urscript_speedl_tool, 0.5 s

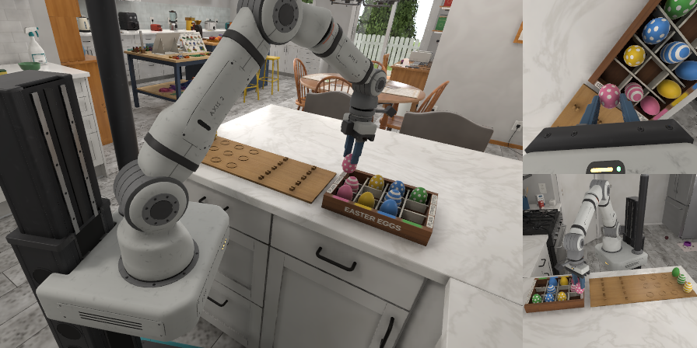R 296 370 806, -1 100 0, 22 0 -97, 36. Base. Camera 475, 3 48 87, 100 -6 0

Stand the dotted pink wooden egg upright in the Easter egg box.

speedl(in_tool([0.047, 0.027, 0.000, 0.00, 0.00, 0.00]), a=5)
rq_move(176)
set_base([0.000, 0.000, 0.000])
